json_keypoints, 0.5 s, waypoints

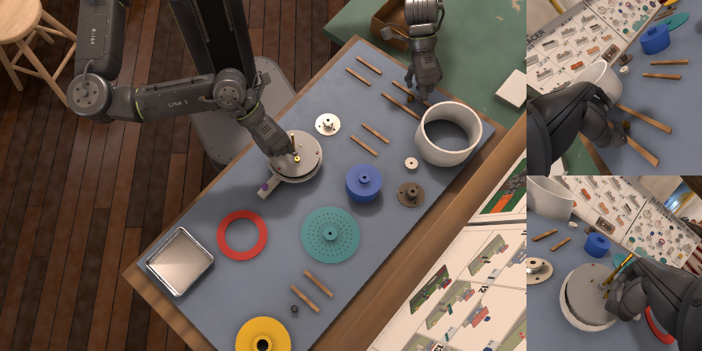R 553 -50 937, 6 16 -98, 97 22 10, 0, tips 15 31 90, 16 42 91, 6 38 53, -9 36 47, -18 35 43. L 564 298 900, 8 -16 -98, -98 16 -10, 15, tips 14 -20 91, 14 -59 92, 5 -37 62, -8 -34 56, -18 -33 50. Base. Camera 983 -206 1904, -37 8 -92, 45 89 -11
{"right": {"points": [545.4, -69.7, 1055.6, 543.2, -52.4, 936.5, 562.7, -48.1, 938.4], "thumb": [14.5, 30.6, 90.1], "index": [16.1, 42.4, 91.3], "middle": [5.7, 37.8, 53.1], "ring": [-8.8, 35.8, 47.0], "little": [-18.3, 35.1, 43.2]}, "left": {"points": [554.3, 317.5, 1017.7, 546.3, 301.3, 897.8, 580.9, 295.7, 901.4], "thumb": [13.8, -19.8, 90.7], "index": [14.4, -58.7, 92.0], "middle": [5.4, -36.7, 62.0], "ring": [-8.4, -33.5, 55.6], "little": [-17.8, -33.1, 49.9]}, "base": [0.0, 0.0, 0.000]}

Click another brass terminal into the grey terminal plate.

{"right": {"points": [549.0, -72.1, 1051.5, 545.0, -53.3, 932.6, 564.5, -49.0, 934.3], "thumb": [15.5, 37.5, 86.9], "index": [17.1, 36.5, 87.9], "ring": [-9.0, 36.1, 46.7], "little": [-17.8, 34.1, 44.0]}, "left": {"points": [553.8, 316.7, 1018.5, 545.1, 301.2, 898.4, 580.5, 294.9, 902.1], "thumb": [13.9, -19.8, 90.7], "index": [14.7, -58.8, 92.0], "middle": [5.4, -37.3, 61.3], "ring": [-8.5, -34.5, 54.3], "little": [-17.5, -33.2, 49.9]}, "base": [0.2, -0.1, 0.000]}
